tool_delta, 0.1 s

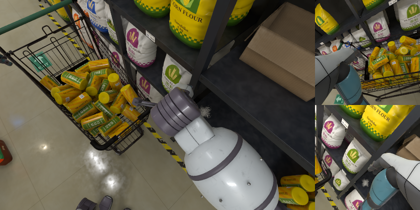R 76 543 261, 0 100 0, 44 0 90, 119, tips 21 -14 152, 30 130 154, 6 130 155. L -672 560 383, 0 100 0, -44 0 -90, 119, tips 21 44 130, 30 -160 131, 6 -160 132. Base. Camera 1675, 1 89 46, 100 -2 0

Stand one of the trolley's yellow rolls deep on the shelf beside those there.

R500500500t500500500i500500500m500500500 L499488508500502500500t500494506i500508507m500508507 B500500500
